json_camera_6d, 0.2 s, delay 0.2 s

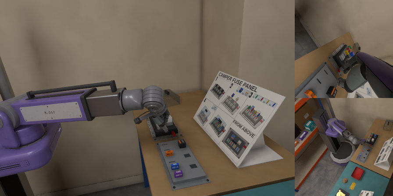R 72 128 809, 46 79 41, -24 -33 91, 19, tips 14 31 122, 23 64 123, 6 64 122, -9 31 78, -18 32 70. Base. Camera 530, -9 -93 -36
{"arm": {"position": [0.072, 0.128, 0.809], "rotation": [-0.855, 0.517, -0.033, -0.237, -0.335, 0.912], "gripper": 0.019, "thumb": [0.014, 0.031, 0.122], "index": [0.023, 0.064, 0.123], "middle": [0.006, 0.064, 0.122], "ring": [-0.009, 0.031, 0.078], "little": [-0.018, 0.032, 0.070]}, "base": [0.000, 0.000, 0.000]}

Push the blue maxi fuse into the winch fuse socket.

{"arm": {"position": [0.086, 0.180, 0.727], "rotation": [-0.867, 0.498, 0.018, -0.177, -0.341, 0.923], "gripper": 0.019, "thumb": [0.014, 0.032, 0.121], "index": [0.023, 0.065, 0.123], "middle": [0.006, 0.064, 0.123], "ring": [-0.008, 0.031, 0.077], "little": [-0.018, 0.033, 0.071]}, "base": [0.000, 0.000, 0.000]}
